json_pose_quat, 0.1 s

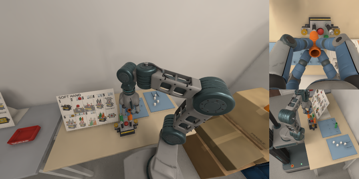R 336 122 296, 0 0 -100, 67 74 0, 18, tips 0 -16 157, 18 0 157, 0 21 157, -19 0 157. Base. Camera 22 149 748, 74 -13 -67, -17 -99 0
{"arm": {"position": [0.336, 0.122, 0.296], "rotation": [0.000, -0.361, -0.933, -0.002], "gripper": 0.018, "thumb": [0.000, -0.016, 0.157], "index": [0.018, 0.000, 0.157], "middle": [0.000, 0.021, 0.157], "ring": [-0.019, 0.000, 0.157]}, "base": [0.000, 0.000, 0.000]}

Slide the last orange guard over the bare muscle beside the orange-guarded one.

{"arm": {"position": [0.336, 0.122, 0.295], "rotation": [0.001, -0.361, -0.933, -0.001], "gripper": 0.003, "thumb": [0.000, -0.005, 0.152], "index": [-0.001, 0.000, 0.147], "middle": [0.001, 0.001, 0.147], "ring": [-0.002, 0.000, 0.147]}}
